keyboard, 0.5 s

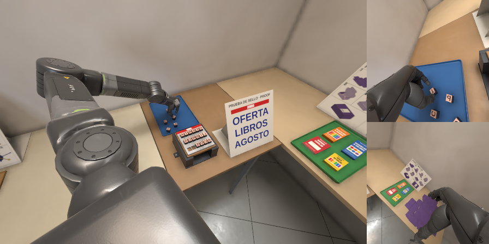R 566 -23 82, 0 100 0, 79 0 61, 96, tips 15 -12 123, 21 106 124, 4 106 125, -13 107 122, -28 104 102. L -50 561 595, 1 100 0, -55 0 -84, 14, tips 15 -26 124, 16 -67 126, 6 -44 74, -10 -40 66, -21 -39 60. Base. Head 52 47. Camera 623, 0 73 69, 100 0 0

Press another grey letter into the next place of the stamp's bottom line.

L> a3 f12 w6 q3 x1
